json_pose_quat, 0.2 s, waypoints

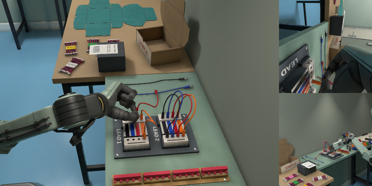R 571 70 70, 82 9 -57, -11 99 0, 0, tips 23 45 128, 25 65 131, 8 54 76, -13 52 67. Base. Camera 516 -525 633, 8 77 -64, 100 -9 1
{"arm": {"position": [0.571, 0.070, 0.070], "rotation": [0.465, -0.049, 0.884, 0.027], "gripper": 0.000, "thumb": [0.023, 0.045, 0.128], "index": [0.025, 0.065, 0.131], "middle": [0.008, 0.054, 0.076], "ring": [-0.013, 0.052, 0.067]}, "base": [0.000, 0.000, 0.000]}

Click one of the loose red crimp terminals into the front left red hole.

{"arm": {"rotation": [0.465, -0.048, 0.884, 0.026], "thumb": [0.023, 0.049, 0.126], "index": [0.026, 0.061, 0.129], "middle": [0.008, 0.054, 0.077], "ring": [-0.013, 0.051, 0.068]}}
